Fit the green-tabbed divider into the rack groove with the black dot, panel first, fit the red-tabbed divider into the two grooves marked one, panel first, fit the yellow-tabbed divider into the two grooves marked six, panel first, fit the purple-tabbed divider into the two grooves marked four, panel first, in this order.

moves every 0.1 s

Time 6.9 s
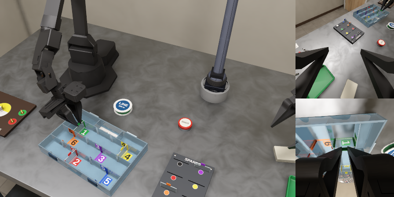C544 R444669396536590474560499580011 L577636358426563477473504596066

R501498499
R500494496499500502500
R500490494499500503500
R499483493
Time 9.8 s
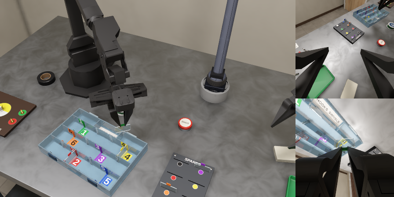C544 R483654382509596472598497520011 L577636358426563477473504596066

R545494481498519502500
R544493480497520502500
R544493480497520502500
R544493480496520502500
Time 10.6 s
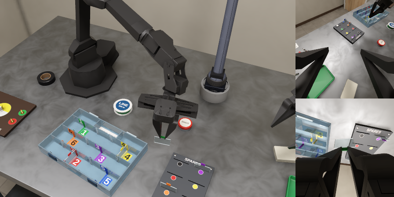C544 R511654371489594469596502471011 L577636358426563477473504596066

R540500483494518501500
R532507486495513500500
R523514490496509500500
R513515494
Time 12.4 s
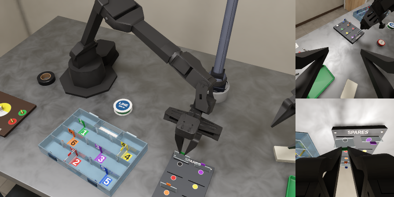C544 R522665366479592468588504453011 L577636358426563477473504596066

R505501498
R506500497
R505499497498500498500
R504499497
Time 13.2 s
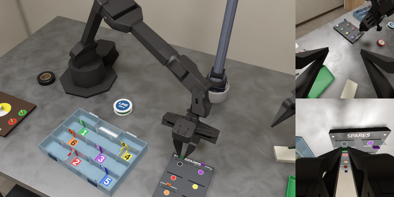C544 R522669366484592465588498452011 L577636358426563477473504596066

R500500500497500495500
hold
hold
R501498500495500501500
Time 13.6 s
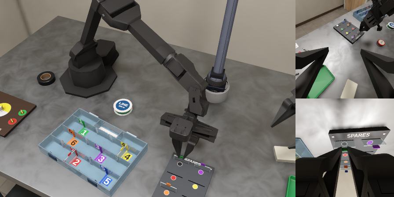C544 R522670366486592464588495453011 L577636358426563477473504596066

R502497500491501503500
R502497500491501503500
hold
R501497499
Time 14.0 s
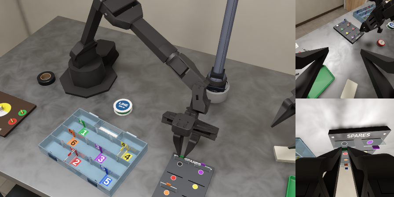C544 R522670366482589458588495452011 L577636358426563477473504596066

hold
hold
R501496498499500499514
hold
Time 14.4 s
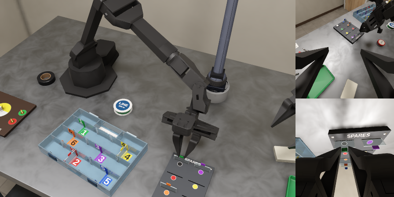C544 R522670366482588457588495453014 L577636358426563477473504596066

hold
R501496499
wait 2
R502494497506500495500
R503493496512499492500
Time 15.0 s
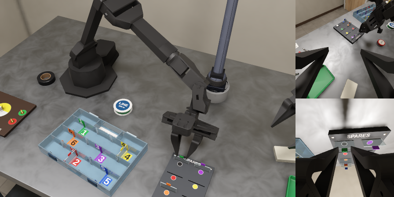C544 R522670367482589458588495453025 L577636358426563477473504596066

R502492494512500492500
R502492494
hold
hold
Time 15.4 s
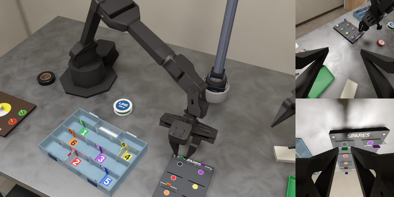C544 R522669366487594468588496452025 L577636358426563477473504596066

R503493497499500499475
R503492497
hold
hold
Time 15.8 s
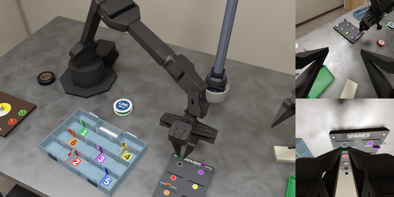C544 R522669366487594469588496452011 L577636358426563477473504596066

hold
R504488498495500499500
R504484499491500500500
R504484500491500500500
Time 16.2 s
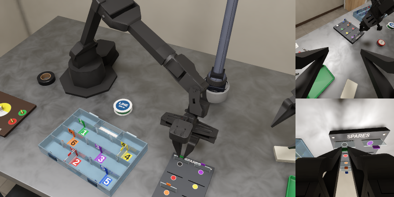C544 R522669366486593467587496452011 L577636358426563477473504596066

R504483499493499499514
hold
hold
hold
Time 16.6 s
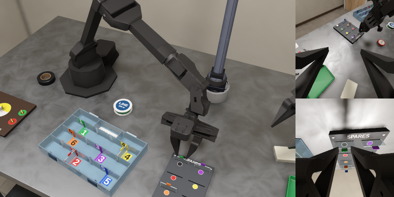C544 R522669366485592464588496452025 L577636358426563477473504596066

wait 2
R504481495501499494500
R504479493504499492500
R504478491504500492500
R502478491
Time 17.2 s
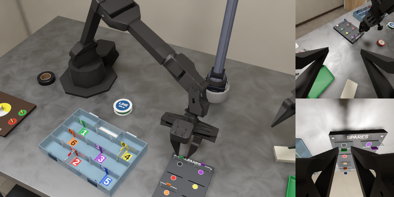C544 R522669366488594468588495453025 L577636358426563477473504596066

R503481494
hold
hold
R505483496497499497475
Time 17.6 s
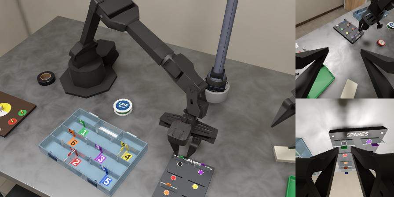C544 R522668365489595470588495452025 L577636358426563477473504596066

hold
hold
hold
R505483497
R505485499493500499500
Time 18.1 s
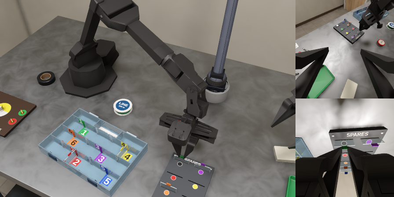C544 R522668365489595470588495452011 L577636358426563477473504596066

R505486502489500502500
hold
hold
hold
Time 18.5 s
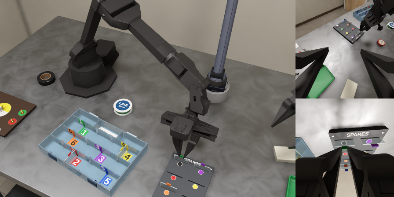C544 R522668366485592464587495452011 L577636358426563477473504596066

hold
hold
R504486501
hold
hold
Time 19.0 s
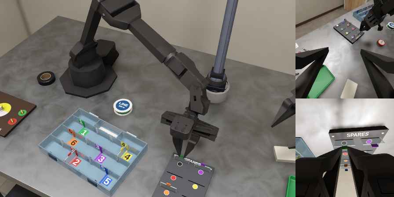C544 R522668366485592463588495452011 L577636358426563477473504596066

R505486501496499499500
R505486501494499499500
hold
R505486501
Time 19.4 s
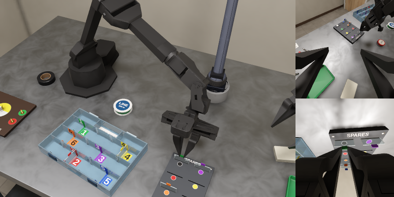C544 R522669366484591461588495452011 L577636358426563477473504596066

hold
hold
R504486500498499498514
hold
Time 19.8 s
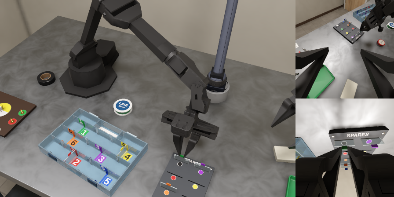C544 R522669367484590460588495452016 L577636358426563477473504596066

hold
R504486500
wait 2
R505478498497500497500
R505469497498499497500
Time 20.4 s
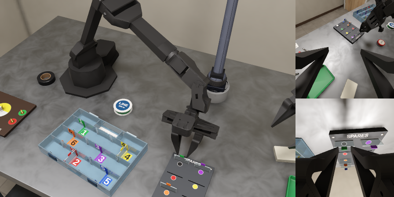C544 R522669367483590460588495453025 L577636358426563477473504596066

R499460497498497497500
R490454497499494497500
R477459496500489497500
R464470497501484497500
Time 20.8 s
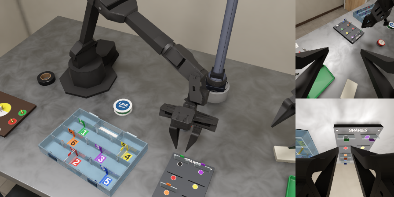C544 R520661367486591461591497459025 L577636358426563477473504596066

R457480497502481497500
R455484498501480497500
R455485498501479497500
R456486498500479497500
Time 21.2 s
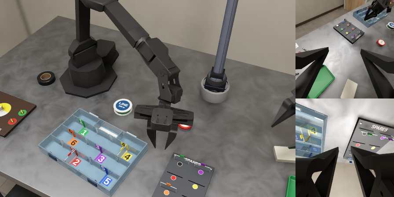C544 R507659367493593463598499479025 L577636358426563477473504596066

R457486498500479497500
R457486498499479497500
R456487499499479497500
R454488500498479497500
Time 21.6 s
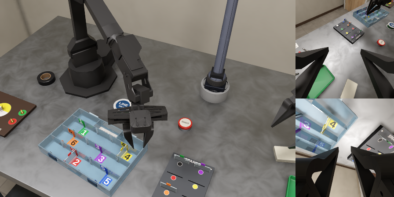C544 R491658367505594466599499510025 L577636358426563477473504596066

R453489500497480497500
R453488500497480498500
R454488500497480498500
R455489500497480498500
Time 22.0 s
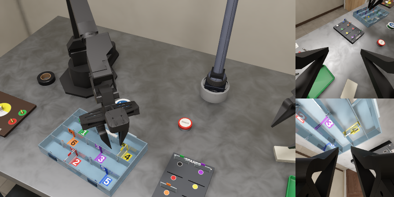C544 R475658367513594468593499536025 L577636358426563477473504596066

R455489500496480497500
R455489500496480497500
R455490498496480497500
R455493497496481497500
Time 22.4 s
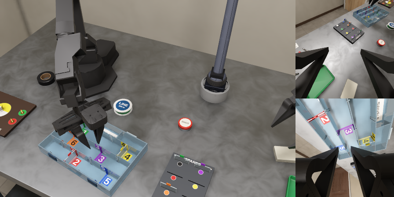C544 R460657368522593471580499560025 L577636358426563477473504596066

R456494497496481497500
R458495497496482497500
R465501499496485498500
R474506500497490498500
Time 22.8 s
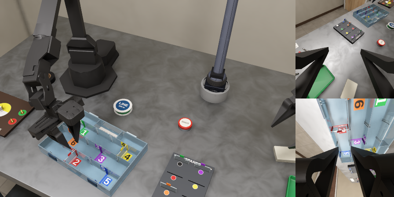C544 R447657368530592474566500575025 L577636358426563477473504596066

R485510500498494498500
R493511500
R498508500
hold
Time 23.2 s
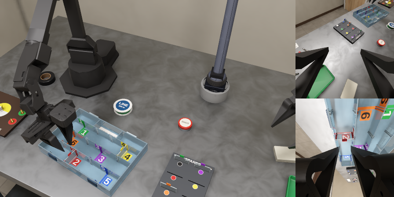C544 R442661369533591475560500580025 L577636358426563477473504596066

R499500499499501500500
hold
hold
hold
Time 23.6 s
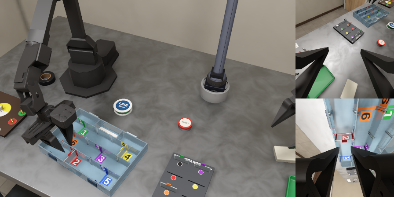C544 R442662369533591475560500580025 L577636358426563477473504596066

R501502499498500501500
R502507499
R503511499498500501500
R503514499
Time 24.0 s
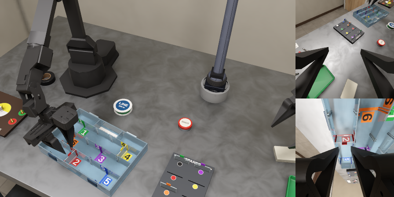C544 R442665369532591474561501580025 L577636358426563477473504596066

R502513498
R501510498
R501506498
hold
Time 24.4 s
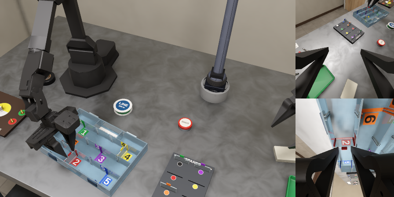C544 R442668369532591474561501580025 L577636358426563477473504596066

hold
hold
R502498499499500500475
hold
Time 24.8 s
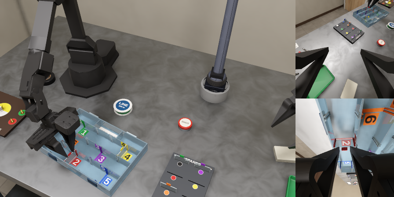C544 R442668369532591474561501579021 L577636358426563477473504596066

hold
hold
R501497498
R501492496498500501500
R500486495497500502500
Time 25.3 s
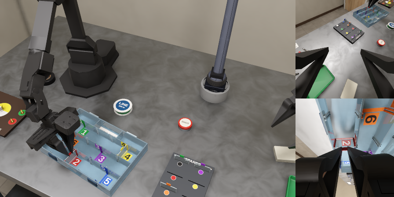C544 R442669369532591474561501579011 L577636358426563477473504596066

R500480494
R500474494
R500466494
R500463495
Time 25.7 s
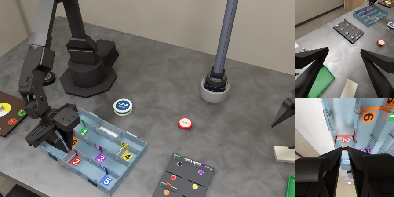C544 R442664369531592475561502579011 L577636358426563477473504596066

R500464495
R500469495
R500476495
hold
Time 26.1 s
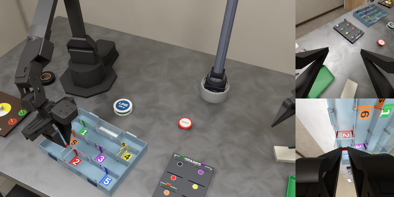C544 R442658369531592474561502579011 L577636358426563477473504596066

hold
hold
R500485501
R500482508
R501480520
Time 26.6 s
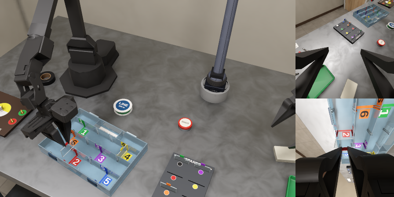C544 R442657369531592474561502580011 L577636358426563477473504596066

R502480531496500501500
R502483541495500502500
R503487548494500502500
R504492550494500502500
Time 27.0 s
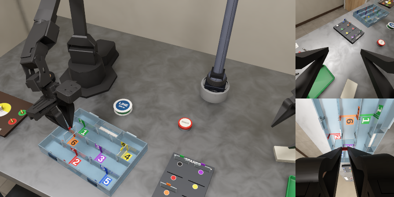C544 R443653381530591471560505580011 L577636358426563477473504596066

R503496548494501502500
R503503538
R501509526
R500513514
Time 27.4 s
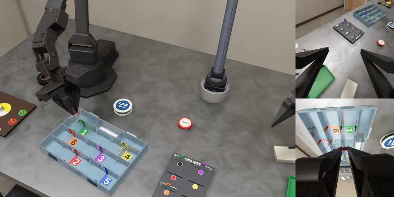C544 R444654395528591468560509579011 L577636358426563477473504596066

R499514506499501500500
R499509502
hold
hold
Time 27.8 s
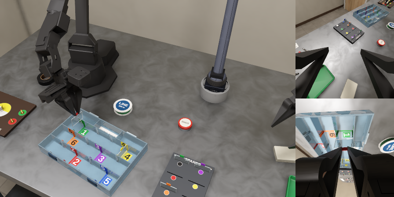C544 R444658397528591468560510579011 L577636358426563477473504596066

hold
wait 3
R500501497
R500503497
R501505497
